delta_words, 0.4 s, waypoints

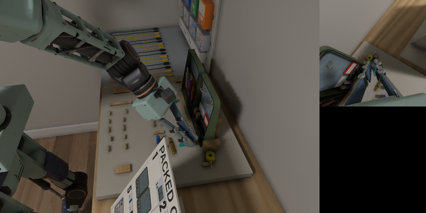R 63 503 412, 58 79 -19, -49 15 -86, 11. Base. Camera 618, -2 68 73, 100 4 0

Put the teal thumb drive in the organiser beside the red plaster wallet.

R right 8 up 6 away 25 tipnear 13 ccw 15 tipright 19 close 3 B500500500
